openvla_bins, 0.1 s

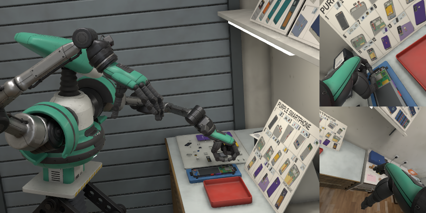R -56 18 1252, 9 96 27, 96 -1 -26, 96, tips 15 -12 123, 21 106 124, 4 106 125, -13 107 122, -28 104 102. L 257 214 1957, 9 96 26, -99 11 -4, 3, tips 18 -34 106, 19 -58 108, 6 -45 65, -10 -41 58, -21 -40 53. Base. Camera 1650, -9 -96 -27

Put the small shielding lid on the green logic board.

128 128 128 128 128 128 255 128 128 128 128 128 128 128 128 128 128 128 128 128 128 128 129 133 125 128 128 128 0 128 128 128 128 128 128 128 128 128 128 128 128 128 128 128 128 128 128
